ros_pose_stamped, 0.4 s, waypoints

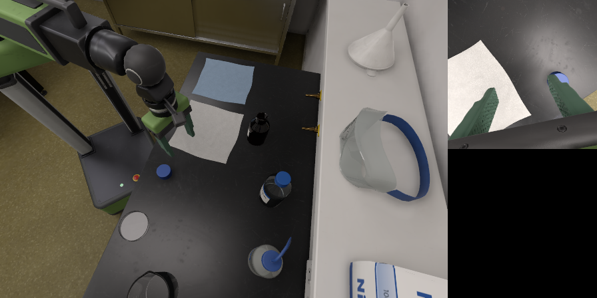R 582 330 160, 10 5 -99, 35 -94 -1, 73. Camera 907 277 696, -40 25 -88, 51 86 1
pose: {position: {x: 0.5816, y: 0.3299, z: 0.1599}, orientation: {x: -0.982, y: -0.178, z: -0.054, w: 0.013}}
gripper: {position: 0.0731}

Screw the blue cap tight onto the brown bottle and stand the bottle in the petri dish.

pose: {position: {x: 0.5717, y: 0.2502, z: 0.1577}, orientation: {x: -0.992, y: -0.126, z: -0.003, w: 0.000}}
